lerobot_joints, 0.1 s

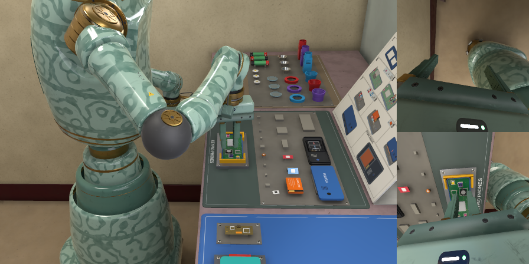R joints 64 53 -68 129 110 -121 13, 380 -213 844, -1 -1 -100, -99 -16 1, 20. L joints -31 12 4 113 37 -85 26, 169 309 570, -1 -1 -100, 1 -100 1, 110. Torso joints 266. Base. Camera 366 -1147 1433, -6 86 -51, 100 5 -4
{"right_j1.pos": 63.7, "right_j2.pos": 52.7, "right_j3.pos": -67.6, "right_j4.pos": 129.3, "right_j5.pos": 109.8, "right_j6.pos": -120.9, "right_j7.pos": 13.3, "right_grip.pos": 18, "left_j1.pos": -30.8, "left_j2.pos": 12.0, "left_j3.pos": 4.0, "left_j4.pos": 112.7, "left_j5.pos": 37.5, "left_j6.pos": -85.4, "left_j7.pos": 26.4, "left_grip.pos": 100, "t1.pos": 266.1, "forward.pos": 0.0, "left.pos": 0.0, "turn_left.pos": 0.0}

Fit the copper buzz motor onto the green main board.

{"right_j1.pos": 64.8, "right_j2.pos": 50.8, "right_j3.pos": -64.5, "right_j4.pos": 125.0, "right_j5.pos": 113.9, "right_j6.pos": -124.5, "right_j7.pos": -8.7, "right_grip.pos": 18, "left_j1.pos": -30.7, "left_j2.pos": 12.0, "left_j3.pos": 4.0, "left_j4.pos": 112.5, "left_j5.pos": 37.4, "left_j6.pos": -85.4, "left_j7.pos": 26.4, "left_grip.pos": 100, "t1.pos": 266.6, "forward.pos": 0.0, "left.pos": 0.0, "turn_left.pos": 0.0}
